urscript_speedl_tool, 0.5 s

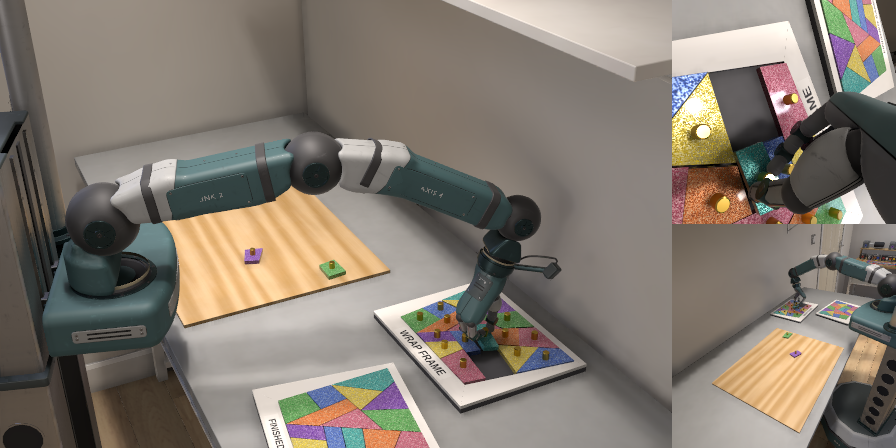R 213 946 1374, 8 92 39, -75 32 -59, 4, tips 21 23 126, 20 44 117, 5 40 64. Base. Camera 985, -2 46 89, 100 4 0

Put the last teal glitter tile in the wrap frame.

speedl(in_tool([-0.003, 0.008, 0.021, -0.01, -0.01, -0.02]), a=5)
rq_move(255)
set_thumb([0.000, 0.000, 0.000])
set_index([0.000, 0.000, 0.000])
set_middle([0.000, 0.000, 0.000])
set_base([0.000, 0.000, 0.000])
